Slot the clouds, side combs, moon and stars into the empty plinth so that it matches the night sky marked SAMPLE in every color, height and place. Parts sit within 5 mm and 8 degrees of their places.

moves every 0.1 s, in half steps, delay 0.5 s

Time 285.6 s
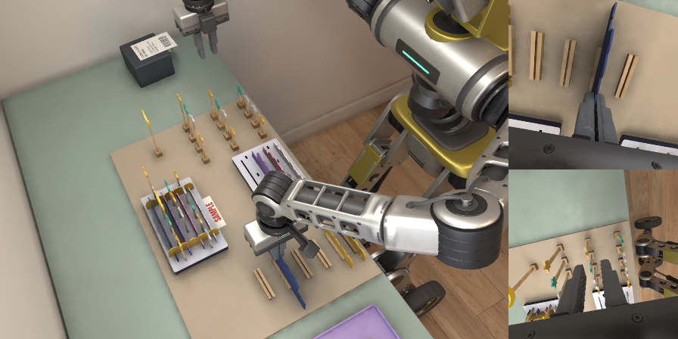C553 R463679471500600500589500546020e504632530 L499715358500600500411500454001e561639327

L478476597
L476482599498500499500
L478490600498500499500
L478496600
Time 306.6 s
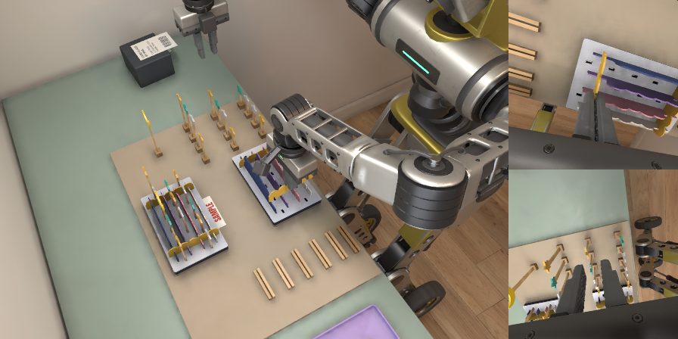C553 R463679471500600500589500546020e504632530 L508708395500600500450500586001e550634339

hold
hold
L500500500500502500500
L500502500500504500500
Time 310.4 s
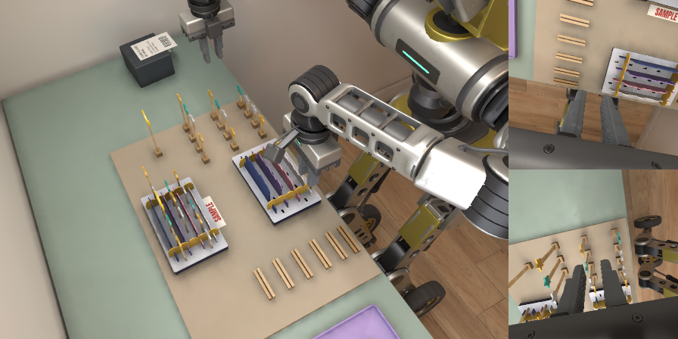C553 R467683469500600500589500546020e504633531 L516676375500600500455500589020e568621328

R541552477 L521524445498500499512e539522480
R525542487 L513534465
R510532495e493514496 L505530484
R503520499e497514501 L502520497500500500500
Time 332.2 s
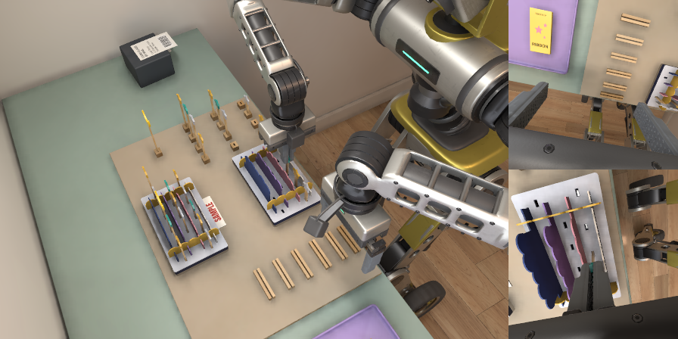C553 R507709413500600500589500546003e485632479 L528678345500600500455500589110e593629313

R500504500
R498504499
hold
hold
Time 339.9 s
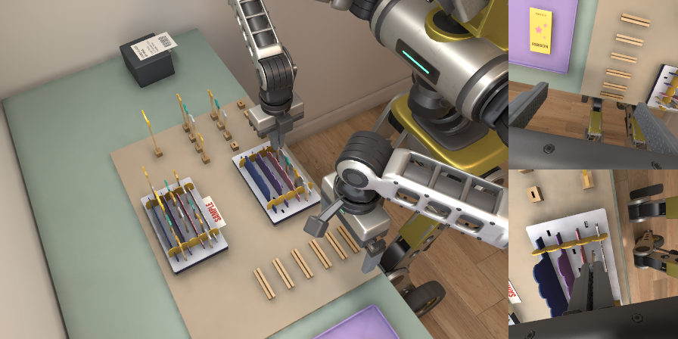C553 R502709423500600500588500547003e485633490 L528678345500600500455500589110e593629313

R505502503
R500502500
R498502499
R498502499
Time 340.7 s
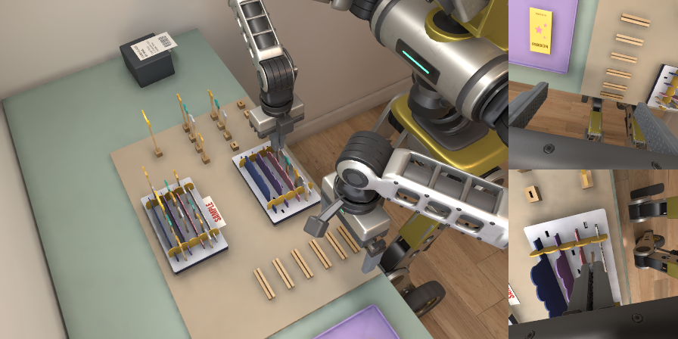C553 R502710423500600500588500547003e485634490 L528678345500600500455500589110e593629313

R500510500
R500506500
hold
R500502500500500500510
R500502500500500500505e501494498
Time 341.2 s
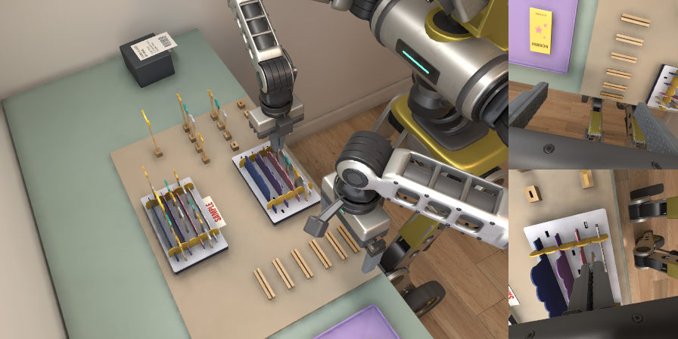C553 R502710423500600500588500547003e485634490 L528678345500600500455500589110e593629313

R500498500
R500488500
R500480500
R498472499
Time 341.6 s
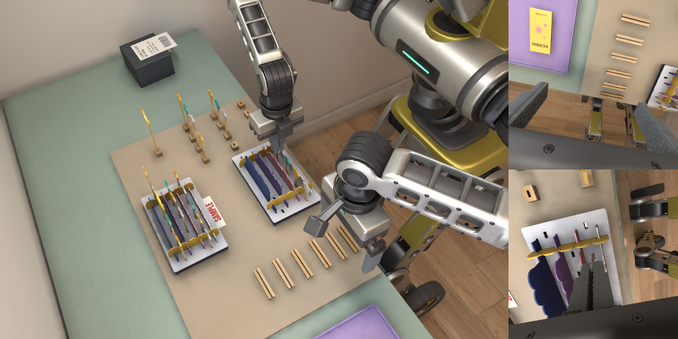C553 R502712423500600500588500547003e485635490 L528678345500600500455500589110e593629313

R499468502500500500514
R495464516
R489462531
R484466551
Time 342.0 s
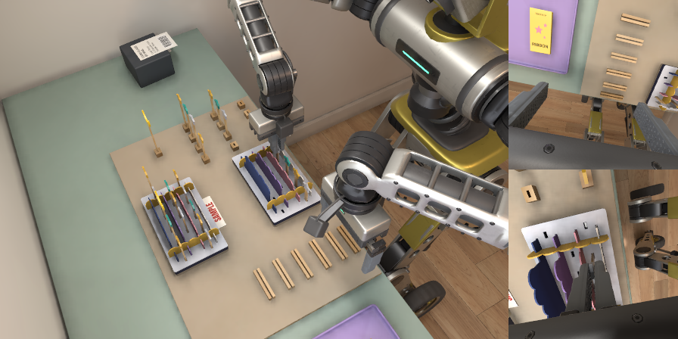C553 R502711423500600500588500547006e485634490 L528678345500600500455500589110e593629313

R478476567
R476494575e526510581
R477512573500502500500
R480526561
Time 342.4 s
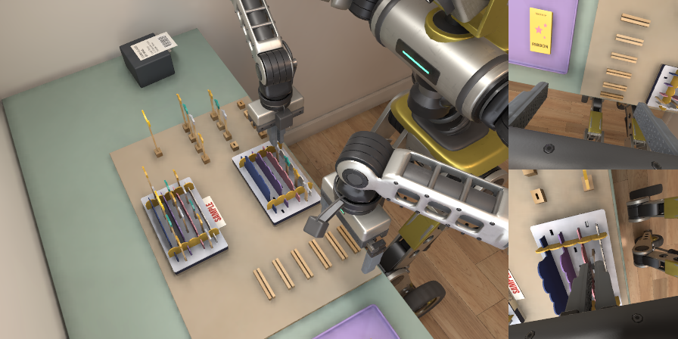C553 R501704424500600500588500547006e486631493 L528678345500600500455500589110e593629313

R485532545
R491530525
R496524509
hold
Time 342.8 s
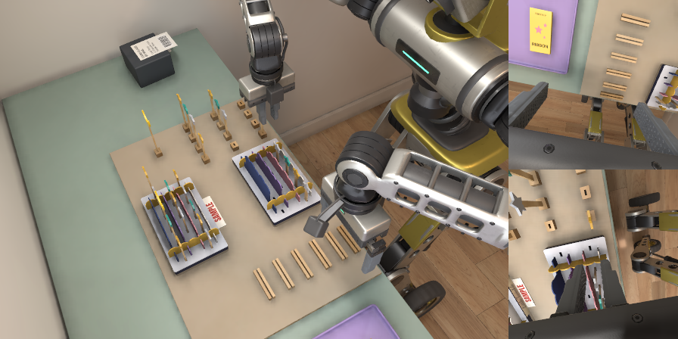C553 R497699438500600500588500547020e490631509 L528678345500600500455500589110e593629313

R500504500
hold
hold
R500508500
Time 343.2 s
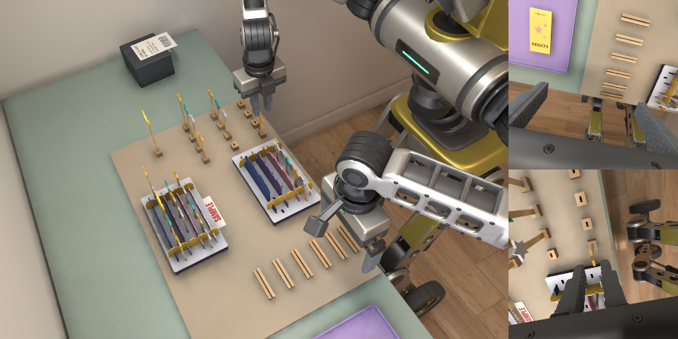C553 R493705448500600499589500546020e494637519 L528678345500600500455500589110e593629313

R500520500
R497530501
R497536501
R499530502
R499520502
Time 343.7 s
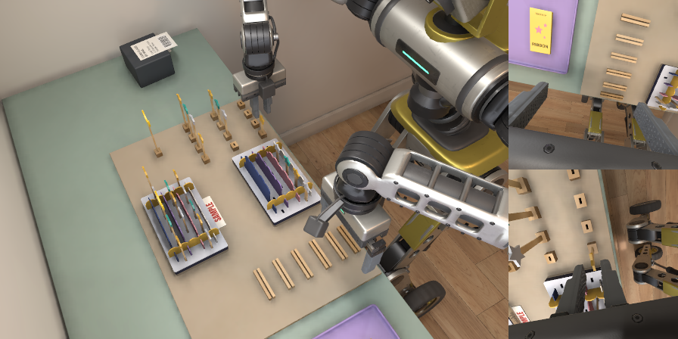C553 R493707448500600500589500546020e494638519 L528678345500600500455500589110e593629313

R500510500
R500506500
R500502500
hold
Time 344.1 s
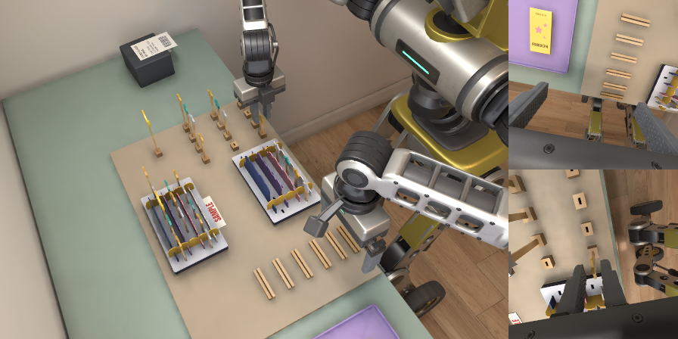C553 R493713448500600500589500546020e493640518 L528678345500600500455500589110e593629313

R500498500500500500480
hold
R500500500
hold
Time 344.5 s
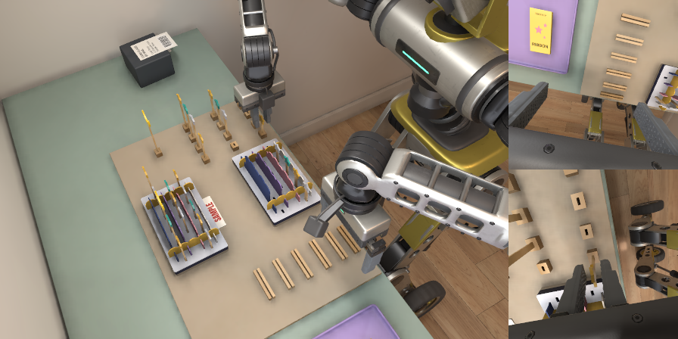C553 R493716448500600500589500546020e493641518 L528678345500600500455500589110e593629313

R500498500
R500488500
R499474497e503484499
R502458489
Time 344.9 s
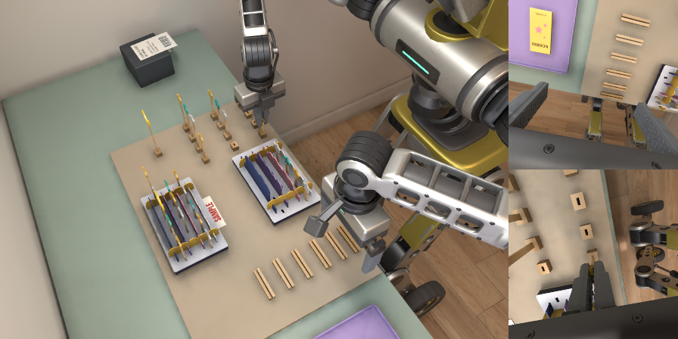C553 R493716448500600500589500546003e493641518 L528678345500600500455500589110e593629313

R505446482
R507446474
R507458467
R508480462
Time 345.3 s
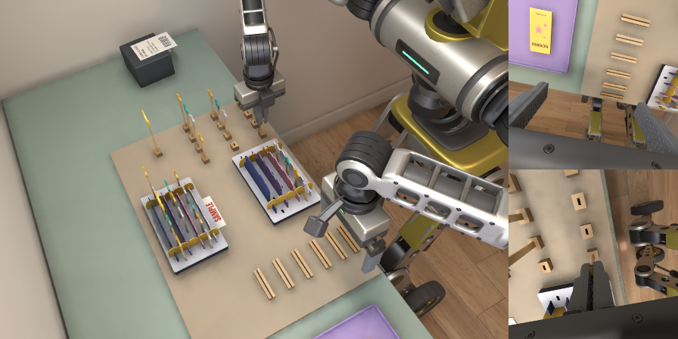C553 R493714448500600500589500546003e493641518 L528678345500600500455500589110e593629313

R508502462
R508524462
R508536465500498500500e483502453
R506534480e489502469
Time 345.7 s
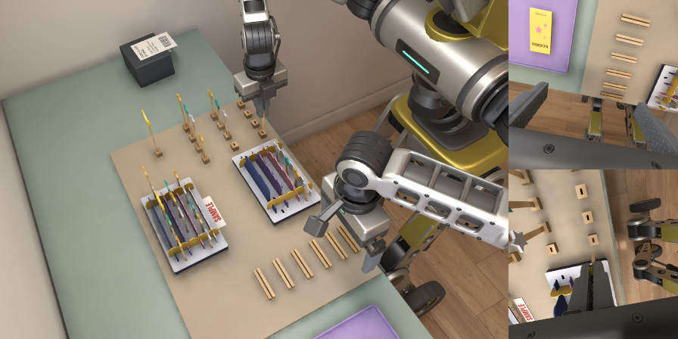C553 R494703444500600500589500546003e493636516 L528678345500600500455500589110e593629313

R500524493
R500512500
R500504500
R500500500
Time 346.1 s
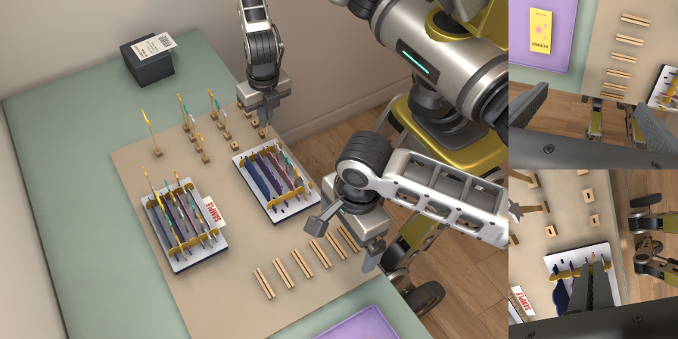C553 R496705435500600500589500546003e489634507 L528678345500600500455500589110e593629313

hold
hold
R499504502
R499508502
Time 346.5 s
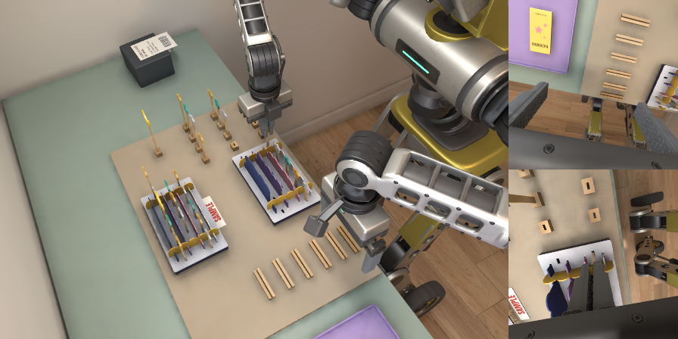C553 R496709434500600500589500547003e487634502 L528678345500600500455500589110e593629313

R500508500
R500506500
R503504502
R505504503
R500504500
R493504496
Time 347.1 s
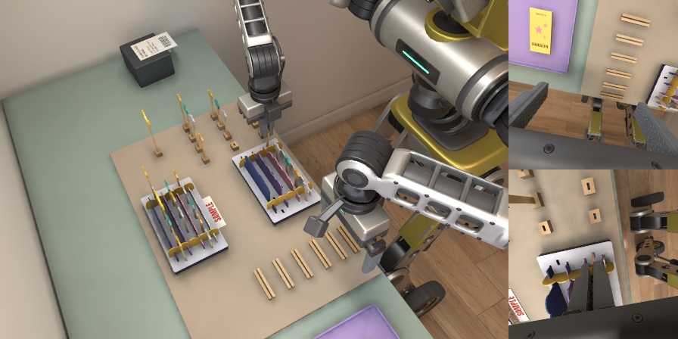C553 R496710434500600500588500547003e487635503 L528678345500600500455500589110e593629313

R495504497
R500504500
R502502501
hold
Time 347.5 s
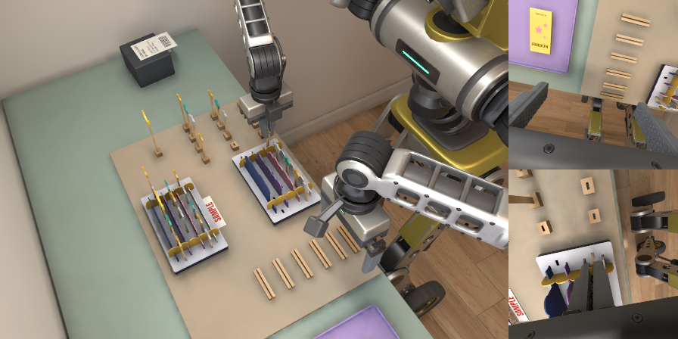C553 R496711434499600500588501547003e487635503 L528678345500600500455500589110e593629313

hold
hold
R500504500
R499510502
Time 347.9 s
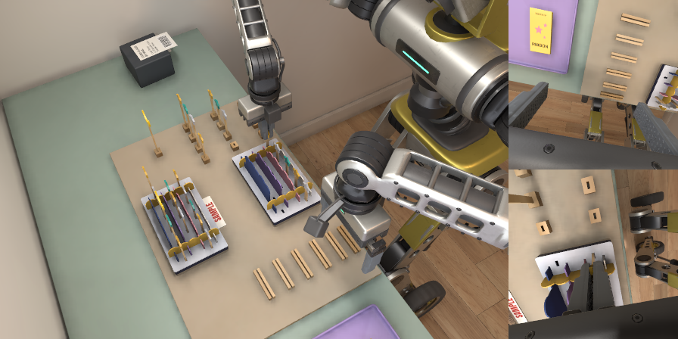C553 R496712434500600500588500547003e487636502 L528678345500600500455500589110e593629313

R499510502
R500506500
hold
R500502500500500500510
R500502500500500500505
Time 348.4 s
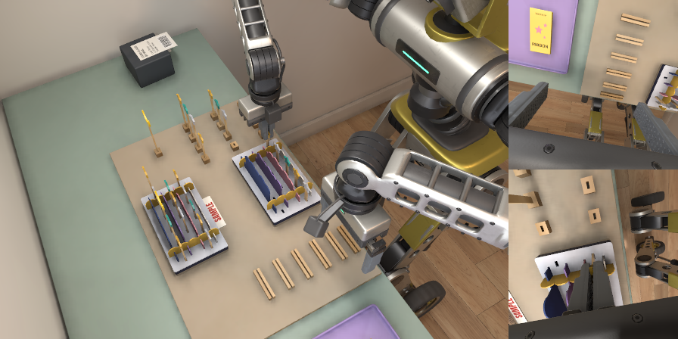C553 R496712434500600500588500547003e487636502 L528678345500600500455500589110e593629313

R500500500
R500490500
R500478500
R500470500
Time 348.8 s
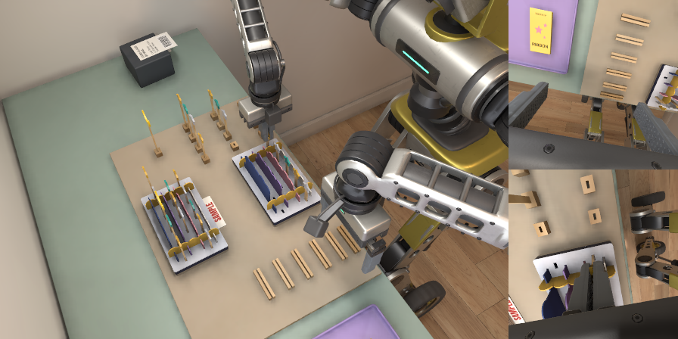C553 R496713434500600500588500547003e487636502 L528678345500600500455500589110e593629313

R500468500
R502466501
R497466501500500500514
R488474500
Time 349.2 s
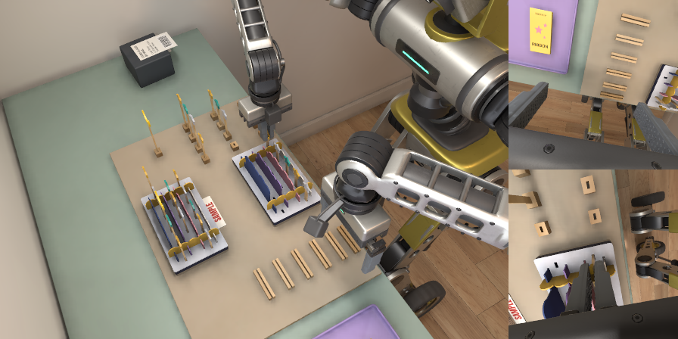C553 R496712434500600500588500547006e487636502 L528678345500600500455500589110e593629313

R473482497
R449484494
R426484490e499492490
R411484490
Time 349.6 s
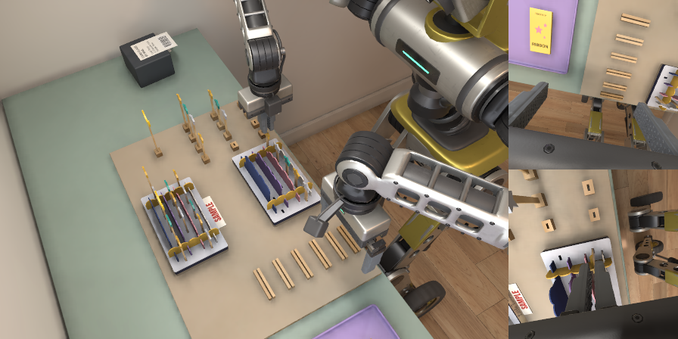C553 R496705434500600500588500547006e488634504 L528678345500600500455500589110e593629313

R405482489500502500500
R405482489
R412484489
R429488492
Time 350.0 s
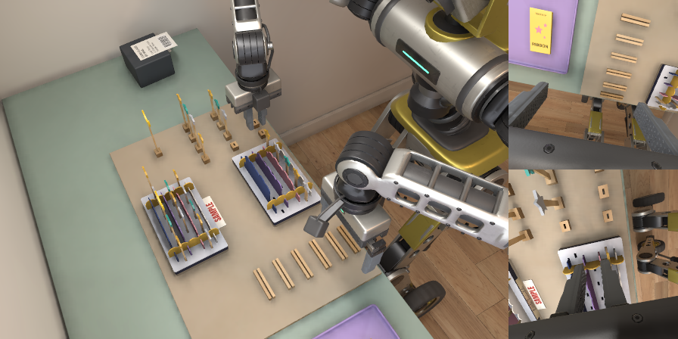C553 R488700433500600500588500547020e488633504 L528678345500600500455500589110e593629313

R447494494
R469506497
R487518499
R496524500
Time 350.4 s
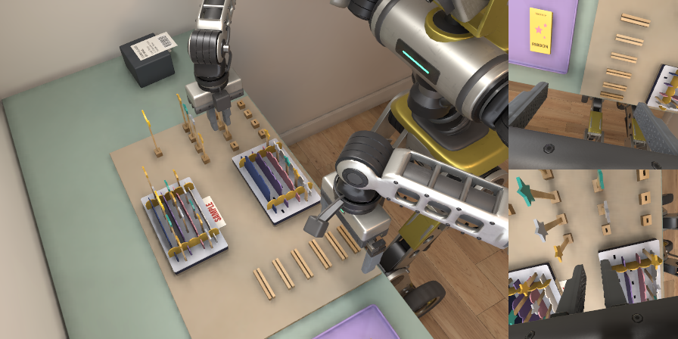C553 R468697430501600500589499546020e487632500 L528678345500600500455500589110e593629313

R498522499
R500514500
hold
hold
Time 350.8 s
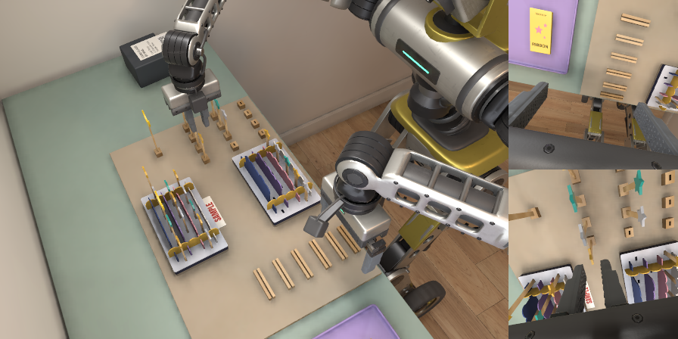C553 R458697429501600500589499546020e486633496 L528678345500600500455500589110e593629313

hold
R500512500
R499526502
R499540502
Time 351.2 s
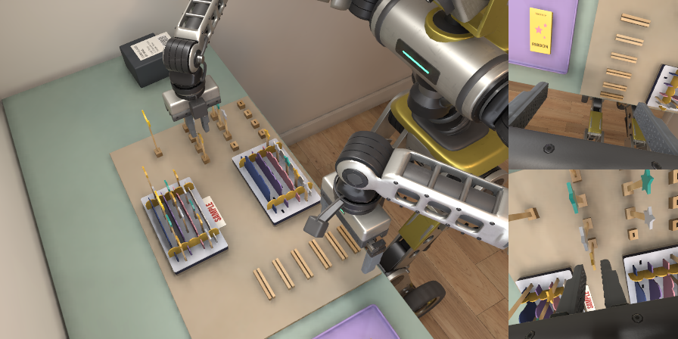C553 R458700429500600500589500546020e485635495 L528678345500600500455500589110e593629313

R497544501
R500538500e497508493
R500526500
R500512500
R500506500
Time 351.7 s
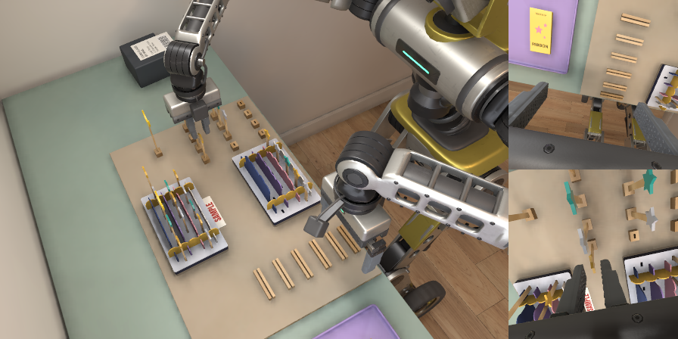C553 R458703429500600500589500546020e485637495 L528678345500600500455500589110e593629313

hold
R500500500500500500480
hold
hold
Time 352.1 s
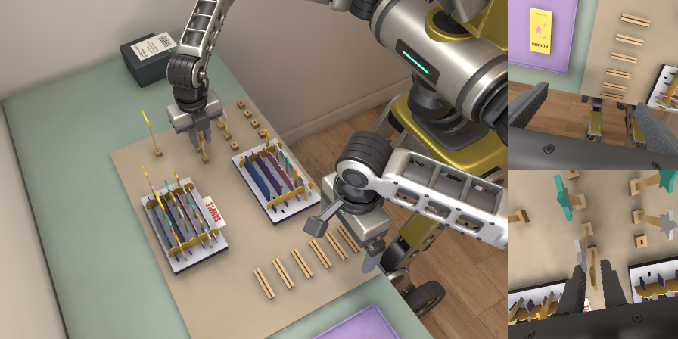C553 R457711430500600500589500546020e484639494 L528678345500600500455500589110e593629313

hold
R500492500
R500478500
R506462494
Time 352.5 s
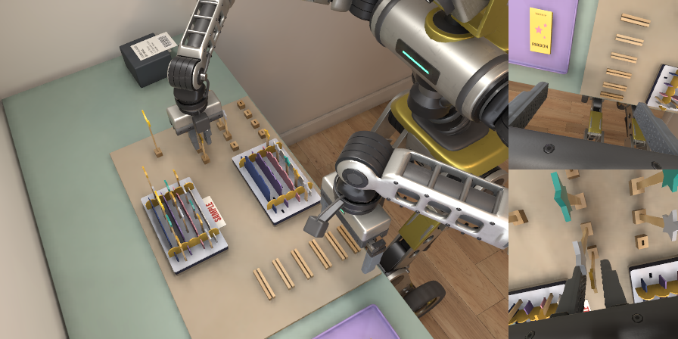C553 R457712430500600500589500546020e484639494 L528678345500600500455500589110e593629313

R518446483
R536436466
R553434451
R565444440
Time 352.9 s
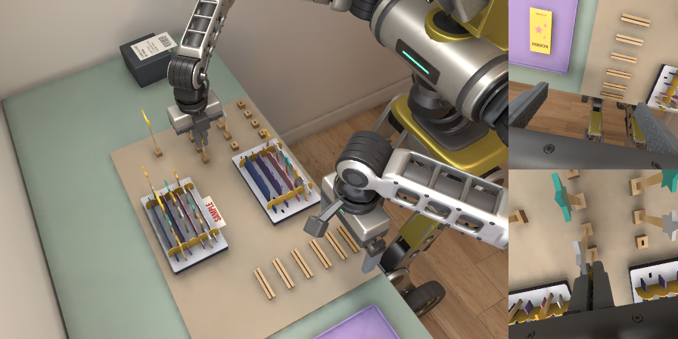C553 R457711430500600500589500546003e484639494 L528678345500600500455500589110e593629313

R571456434
R576468430e505470444
R579478429e508472436
R580482428
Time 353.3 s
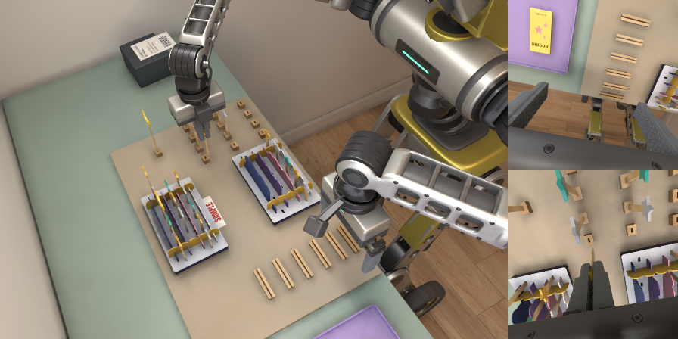C553 R461700426500600500589500546003e485634493 L528678345500600500455500589110e593629313

R580484428
R577486428
R572494432
R560514444
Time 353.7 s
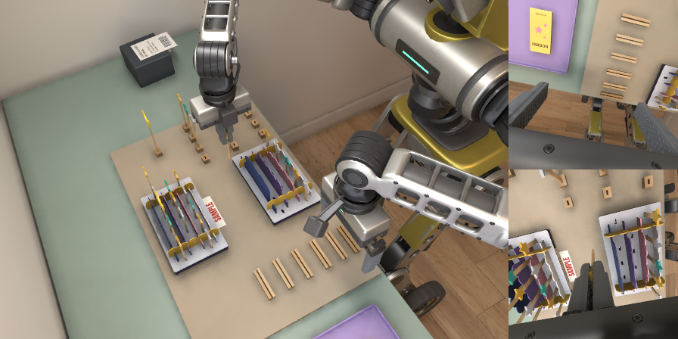C553 R476690412500600500589500546003e486628483 L528678345500600500455500589110e593629313

R540546464
R519568481e500524471
R506574494
R501562498
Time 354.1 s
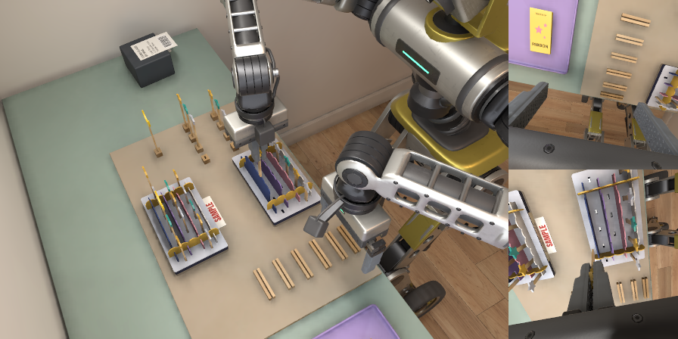C553 R494687397500600500589500546003e489624468 L528678345500600500455500589110e593629313

R500542500
R500524500
hold
hold
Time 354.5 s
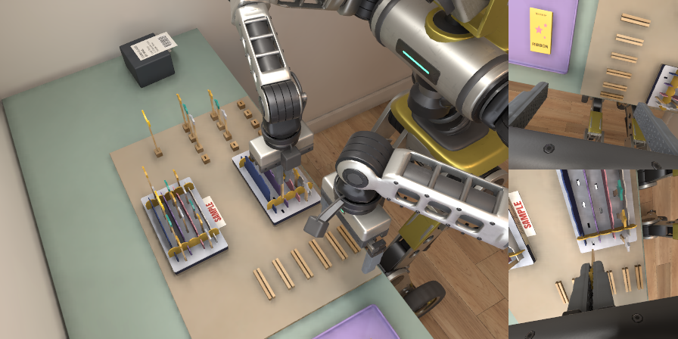C553 R503695388500600500589500546003e490626458 L528678345500600500455500589110e593629313

hold
hold
R499504502
R497508501
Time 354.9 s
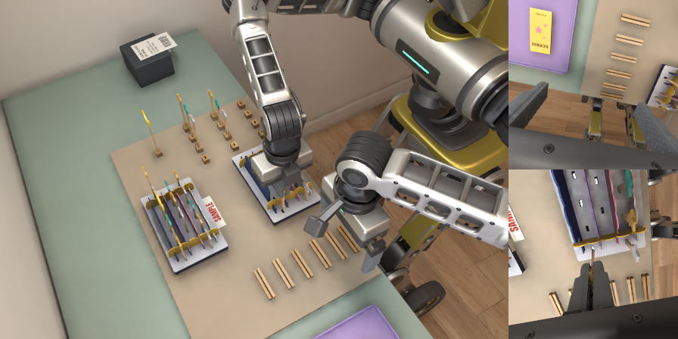C553 R503705388500600500589500546003e489631456 L528678345500600500455500589110e593629313

R497508501
R498506499
R497504498
R495504497
R502504501
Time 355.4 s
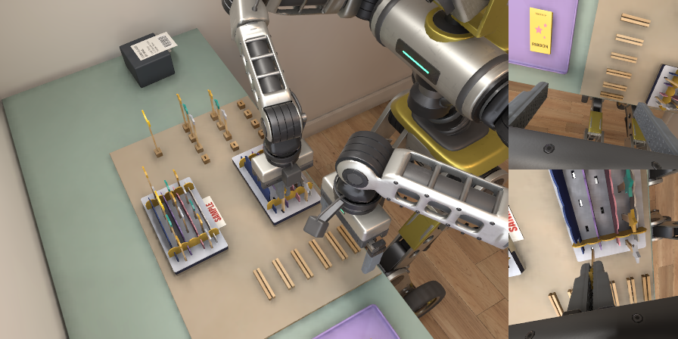C553 R503705388500600500589500546003e489631456 L528678345500600500455500589110e593629313

R508504505
R507506504
R500506500
hold
